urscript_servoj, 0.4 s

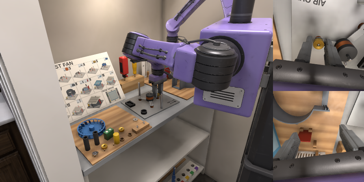R joints 161 24 -9 117 -16 -50 19, 432 -362 172, 0 0 -100, 0 100 0, 94. L joints 95 -13 64 73 -55 -78 86, 418 -144 38, 0 0 -100, 32 95 1, 31. Torso joints 804. Base. Camera -16 702 522, 51 -74 -44, -84 -55 -5
servoj([2.8084, 0.4263, -0.1531, 2.0395, -0.2871, -0.8706, 0.3235]) # right
rq_move(0) # right
servoj([1.6494, -0.2218, 1.1192, 1.2797, -0.9682, -1.3613, 1.5000]) # left
rq_move(170) # left
set_torso([0.804])
set_base([0.000, 0.000, 0.0000])

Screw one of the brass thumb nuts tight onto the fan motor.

servoj([2.8102, 0.4259, -0.1528, 2.0393, -0.2857, -0.8732, 0.3240]) # right
servoj([1.7421, -0.2707, 1.0205, 1.2825, -0.8635, -1.2602, 2.1267]) # left
set_torso([0.803])
set_base([0.000, 0.000, 0.0003])
